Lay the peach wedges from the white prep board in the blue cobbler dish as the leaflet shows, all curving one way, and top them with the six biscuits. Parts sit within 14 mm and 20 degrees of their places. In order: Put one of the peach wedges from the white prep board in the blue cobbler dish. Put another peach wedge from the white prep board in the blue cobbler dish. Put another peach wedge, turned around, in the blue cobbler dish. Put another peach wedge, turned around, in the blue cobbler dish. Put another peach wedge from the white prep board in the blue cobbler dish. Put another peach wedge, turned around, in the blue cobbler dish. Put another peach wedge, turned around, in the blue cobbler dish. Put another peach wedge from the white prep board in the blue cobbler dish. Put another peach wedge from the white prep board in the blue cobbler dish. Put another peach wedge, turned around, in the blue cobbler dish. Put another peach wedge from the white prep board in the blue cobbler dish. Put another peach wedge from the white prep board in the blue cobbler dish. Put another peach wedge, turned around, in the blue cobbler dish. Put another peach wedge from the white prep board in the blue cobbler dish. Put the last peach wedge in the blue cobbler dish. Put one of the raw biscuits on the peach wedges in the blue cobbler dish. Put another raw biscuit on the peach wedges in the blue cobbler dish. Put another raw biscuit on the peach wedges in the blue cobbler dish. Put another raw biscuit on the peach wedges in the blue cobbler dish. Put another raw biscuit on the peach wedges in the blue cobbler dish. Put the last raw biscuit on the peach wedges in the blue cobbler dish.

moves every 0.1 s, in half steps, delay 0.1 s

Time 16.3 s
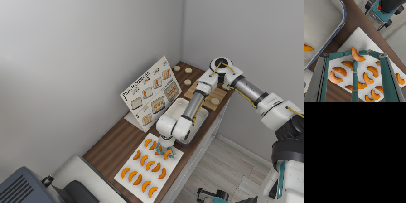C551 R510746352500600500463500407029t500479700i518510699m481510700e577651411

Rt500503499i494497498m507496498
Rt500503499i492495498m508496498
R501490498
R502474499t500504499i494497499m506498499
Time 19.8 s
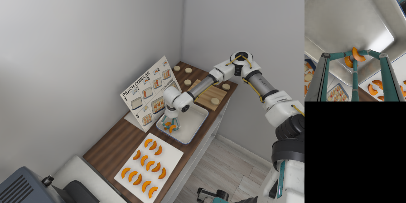C551 R519748395500600500466500406025t500482699i518510699m484509699e603652422

Rt500498500i502501500m498501500
Rm499501500
R501488496
R498472494
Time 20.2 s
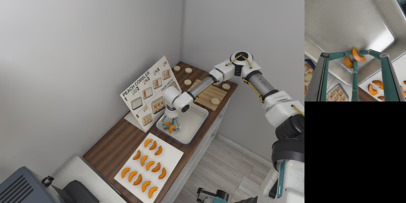C551 R519748395500600500466500406030t500480699i520512699m482510699e604653422

R489444483500508500500
R472414462500526500500t500499500i499500500m498501500e476460490
R450404436502552499500e444452479
R425414409502578499500t500498500e413450467
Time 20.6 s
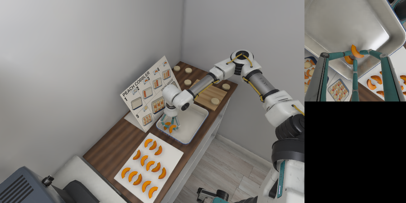C551 R517741393500600499462499407030t500479699i520512699m482510699e602650422

R411442391499600498500t500499501e390462453
R400466381500612500500
R402490381500612500500
R413516388500602500500
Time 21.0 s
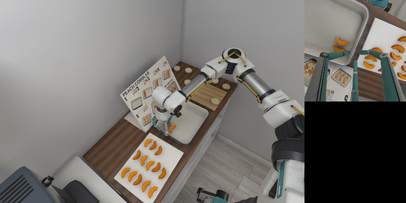C551 R504731378500600500424500435032t500477700i519512699m480511699e587643415

R430532412500584500500
R456538442499560502500
R476532469499536502500
R494520485
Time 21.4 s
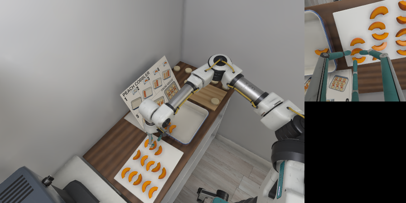C551 R492734363501600500402501479032t500478700i519512699m480511699e571644406

R498508494
hold
hold
hold
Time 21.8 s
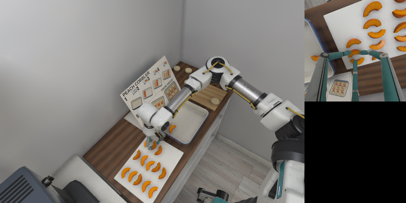C551 R491737362500600500401500486032t500478700i519512699m480511699e570646406

R501518498t500497500i503501500m498501500e498504499
R501536498
R501546496m498501500
R501546496502498499500
R501536498
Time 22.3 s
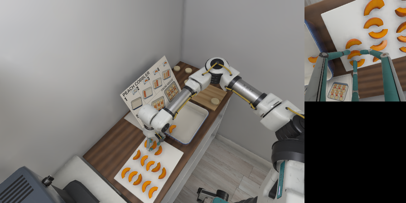C551 R491741362500600500401500486037t500475700i522513699m478512699e569647405

R501524498
hold
hold
hold
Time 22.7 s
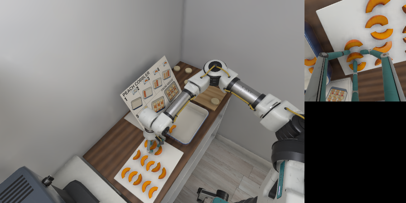C551 R491746362500600500401500485038t500475700i522513699m478512699e568650405

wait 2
Rt500505500i496498500m504498500
hold
Rt500506500m504498500
Rt500505500i496498500m504498500
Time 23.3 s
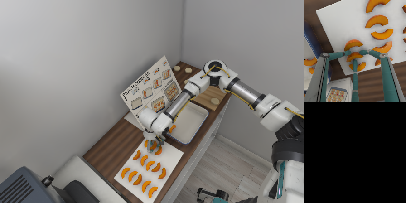C551 R491746362500600500401500485030t500479700i519511699m481511699e568650405

Rt500501500m499500500
Rt500503499i498499499m503498499
Rt500505498i495497498m506496498
Ri496498498m507496498
R499496498t500505499i495498499
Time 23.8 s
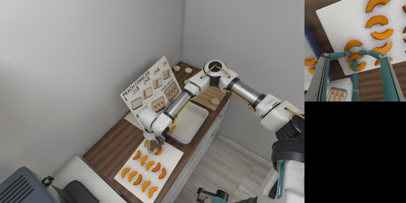C551 R491746362500600500401500485028t500480699i518510699m482511699e568650405

R499488498
R502474499
R507454504
R517442508500488500500t500502499i497500499m505496498
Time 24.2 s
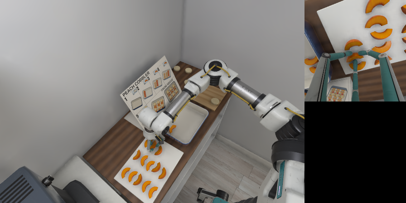C551 R491745362500600500401500485025t500483699i516509699m482511699e568649405

R525438515500464500500
R533444521500438500500e541474525
R540450530500412500500e548480529
R547460532500394500500e553482530
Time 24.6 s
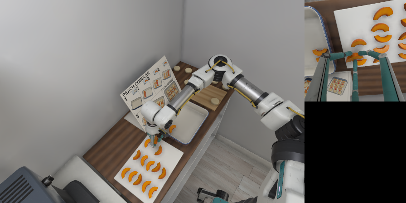C551 R494737364500600500404500471025t500482699i516509698m482511699e573645408

R551466537499382498500
R553474539501374498500
R556484540501366498500
R556490542500362500500e564506533
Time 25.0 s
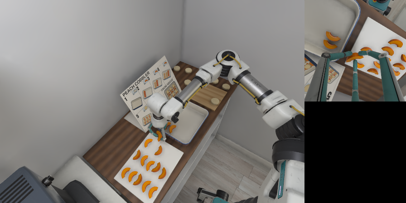C551 R502731371500600500445500416025t500482699i516509698m482511699e581643413

R556492542500358500500i497501500m506496498e570506533
R558494541500356500500e567504528
R556494542502356499500
R556500542502358499500
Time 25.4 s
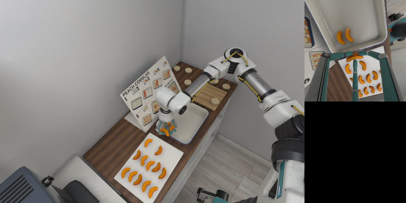C551 R511730378500600500519500402025t500482699i516510699m482510699e592644418

R558504541502360499500
R556510540501364498500e569516523
R553518539501370498500e566516520
R545528533499380498500e555516515
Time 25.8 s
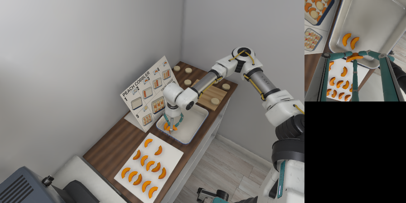C551 R520731385500600500581500442025t500482699i515510699m482510699e602646422

R535538525500394500500
R525540515500416500500
R514534506500440500500
R507520502500462500500
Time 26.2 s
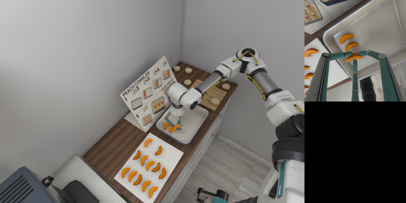C551 R525736389500600500599500489025t500482699i515510699m482510699e609649423

hold
hold
R501500498
hold
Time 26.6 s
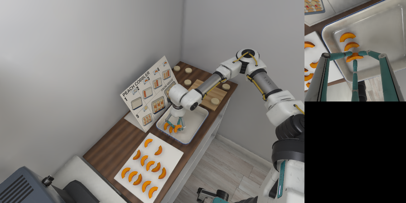C551 R526739390500600500600500506025t500482699i515510699m482510699e610650424

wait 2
R499514496501494502500
R498532494501488502500
R498542494500486500500
R498540494500488500500
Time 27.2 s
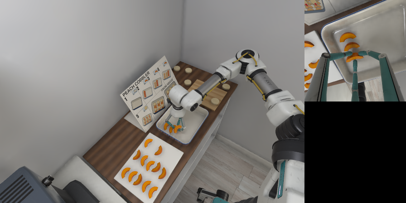C551 R526741390500600500600500508025t500482699i515510699m482510699e609651424

R499532496
R501522496
hold
Rm507497498
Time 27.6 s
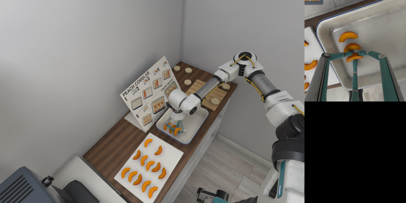C551 R525747389500600500599500514025t500482699i515510699m482510699e608654424

hold
hold
Rt500501500i498500499m505497498
Ri499500500m502499500
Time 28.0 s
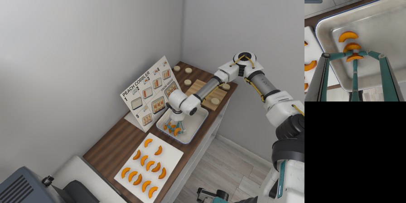C551 R525748389500600500599500514025t500482699i515510699m482511699e608654424

Rt500499500i501500500m499500500
Rt500499500i501501500m499501500
Rt500498500i502501500m498501500
hold
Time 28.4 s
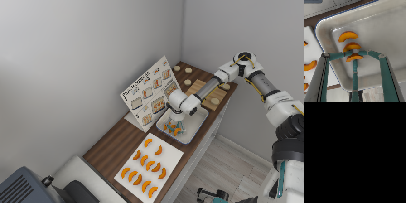C551 R525748389500600500599500514027t500481699i517510699m481511699e608654424

hold
R499490498
R499482498
R498462494t500499500e502480499
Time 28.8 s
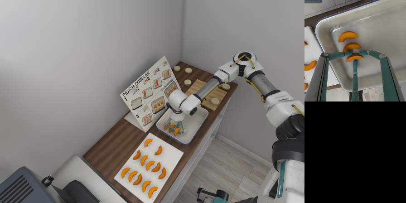C551 R526748389500600500599500514030t500480699i518511699m480512699e608654424

R495448489500502500500t500498500i501501500m501500500
R488438481500522500500
R481438472500548500500t500498500i502500500
R477444463502578499500
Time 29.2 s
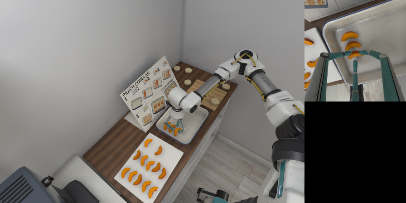C551 R525741388499600500599501511031t500478699i519511699m480512699e608651423

R470450457500600500500e459476487
R466460449500616500500e454474484
R461468447500626500500
R461474445500634500500m499500500
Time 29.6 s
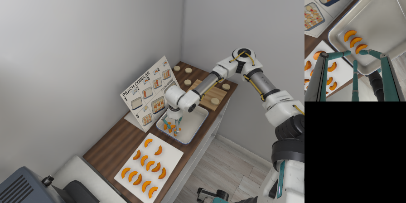C551 R521734383500600500596501471033t500477699i520511699m481512699e602647422

R460484443500640500500
R458488442500646500500e444488479
R458492442500648500500e443486475
R458494442500650500500e442484473
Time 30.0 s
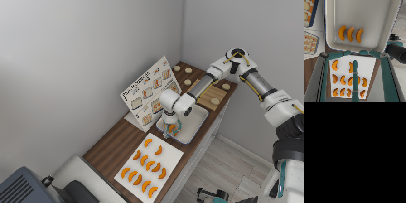C551 R514730374500600500544500410033t500477699i520511699m480512699e593645418

R457494440498648501500e444486473
R457498440500646500500
R458502442500642500500
R460510441500638500500
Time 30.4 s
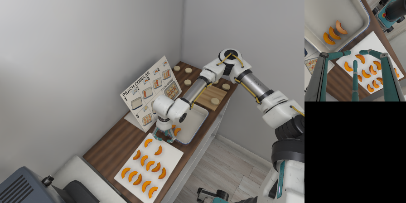C551 R507730365500600500465500406033t500477699i520511699m480512699e583642413

R461516445501630502500e449504469
R467524451501616502500e457508473
R474530462501600502500e464510477
R484530474501574502500e477512486
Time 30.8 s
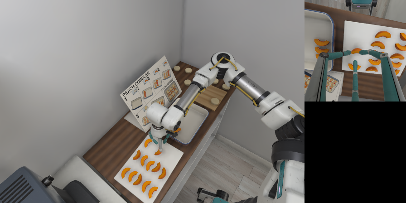C551 R500732357500600500412500452033t500477699i520511699m480512699e574642408

R492526486500550500500
R498514492498528501500
R501506496
hold
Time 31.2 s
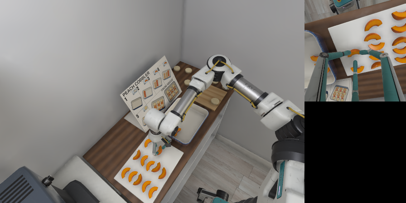C551 R498736354500600501402500483033t500477699i520511699m480512699e571644406

R501498498501502502500
hold
hold
hold
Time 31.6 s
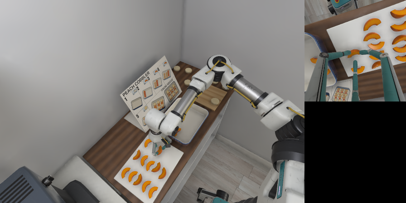C551 R498737354500600500401500487033t500477699i520511699m480512699e571644406

R501518498t500497500i502502500m498501500
R501536498500498500500
R501548498
R499544498
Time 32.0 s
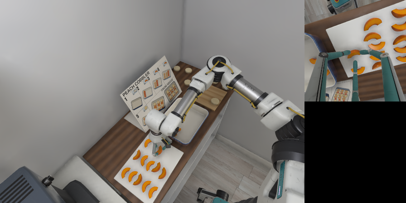C551 R498739354500600500401500487037t500475699i521512699m479513699e571645406

R501536496
R501522498
R501512498
hold
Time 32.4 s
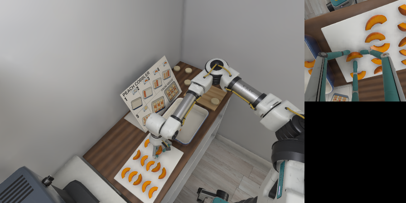C551 R498746354500600500401500486038t500474699i522513699m478513699e570649406

hold
hold
Rt500504500i497498500m504498500
hold
hold
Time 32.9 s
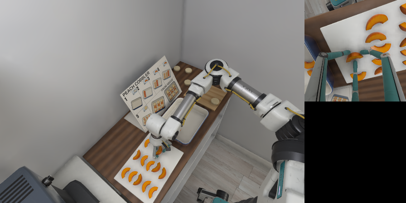C551 R498746354500600500401500486037t500475699i521513699m478513699e570650406

Rt500504500i497498500m503498500
Ri497498500m504498500
Rt500499500i497498500m499500500
Rt500501500i499500500m501499500
Rt500505499i495498499m505496499
R501496498t500505499m506496498
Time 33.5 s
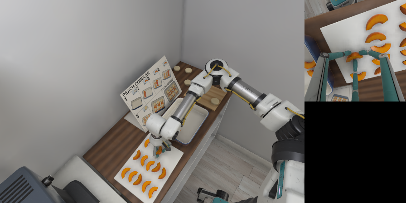C551 R498746354499600500401499486030t500478699i518510699m481511699e570650406

R501488498i494497498m506496498
R504474499t500504499
R507454504
R515442510500486500500i497499499e522468512
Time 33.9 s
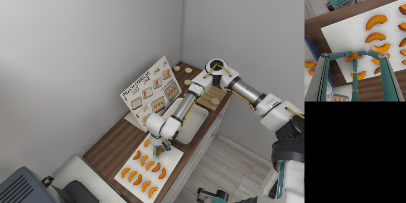C551 R498745354500600500401500486025t500481699i515508698m482510699e570649406

R524438518502462499500e532464518
R533442526501436498500e537470520
R539450532501412498500e548478528
R544460537499394498500e556486534
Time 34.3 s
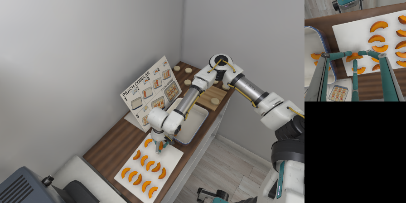C551 R501738356499600500403499475025t500481699i515508698m482510699e575644409

R549470540499380498500e560496534
R552476543500372500500i497500499e566500533
R555482544500366500500e568504534
R555488546500362500500e568506532
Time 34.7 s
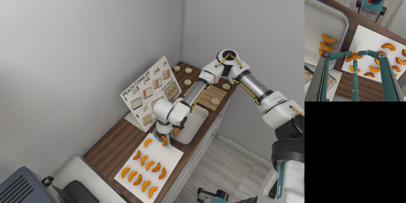C551 R508732362500600500432500427025t500481699i515508698m482510699e584642414

R555492546502358499500e567510530
R555494546502356499500e569510528
R555496546502356499500e568512526
R555500546501358498500e571512523
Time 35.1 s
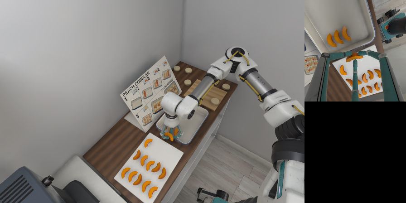C551 R517730371500600500511500401025t500481699i515509698m482510699e594643419

R555504546499360498500e571514523
R553510545499366498500e571514521
R552518543500370500500e570520517
R544528537500382500500e558522514
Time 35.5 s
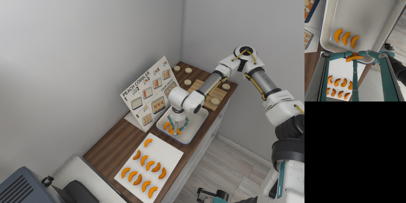C551 R526731379500600500576500435025t500481699i515509698m482510699e605645422

R535538527502396499500i497500500m506497498e550524512
R523540516502416499500e529524508
R513532509500440500500e516518504
R507522502500462500500
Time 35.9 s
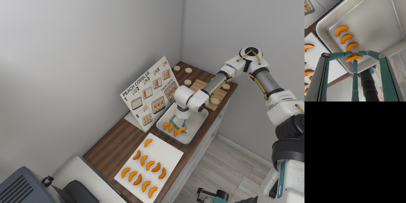C551 R532736384500600500599500489025t500482699i516509699m482511699e613648424

hold
hold
hold
hold
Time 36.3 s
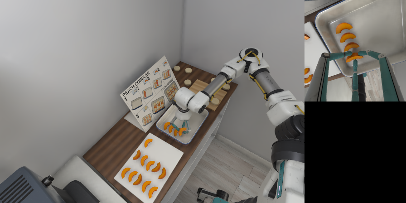C551 R533739385500600500600500506025t500482699i516509699m482511699e613650424

hold
R501516496500494500500
R501532496500490500500
R501544496500488500500
R499540496501490502500
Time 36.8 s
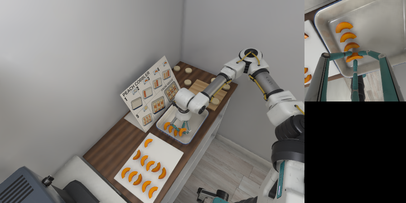C551 R533741384500600500600500508025t500482699i516509699m482511699e613651424

R501532496
R501520496501496502500
R501512496
hold
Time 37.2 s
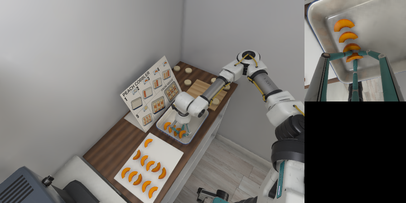C551 R533747384500600500599500512025t500482699i516509699m482511699e612653424

hold
Rt500501500i497500499m507496498
hold
hold
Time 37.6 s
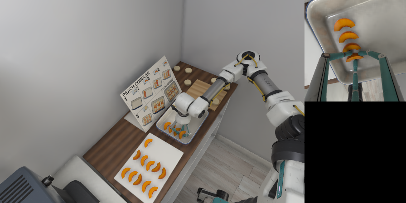C551 R533748384499600500599501513025t500482699i515509699m482511699e612654424

Rt500501500i498500500m505497499
Ri499500500m502499500
Rt500499500i501500500m499500500
R499498498t500499500i501501500m499501500
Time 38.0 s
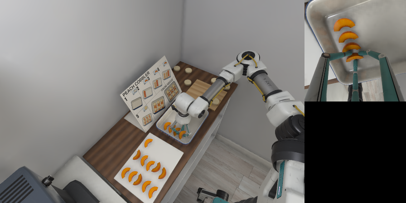C551 R533748384500600500599500513026t500481699i516509699m482511699e612654424

Rt500498500i502501500m498501500
Ri501501500
R501496498
R499482498
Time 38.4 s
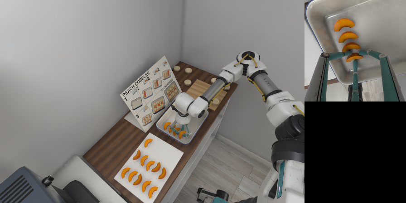C551 R533748384500600500599500513030t500479699i518510699m481512699e612654424

R494462495
R474432491500502500500t500499500i501501500
R449408484500504500500e457456488
R414408476499506498500t500498500i502501500m500499500e425452480
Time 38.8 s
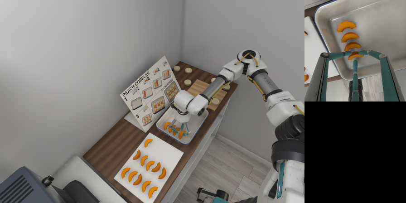C551 R531742384499600500599501513030t500479699i518510699m481512699e612652424

R388424466499510498500e395458469
R370452461499512498500e377472459
R358474458500514500500e371486451
R354488458501512502500e370496442
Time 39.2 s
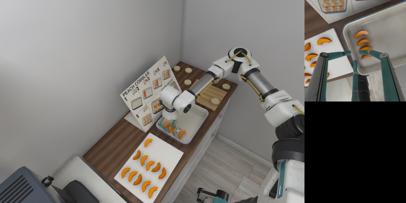C551 R513731379501600500600499507032t500477699i519511699m480511699e597645420

R355496460501512502500e372506436
R368512462501512502500e387512435
R386528467501510502500
R422538475501508502500
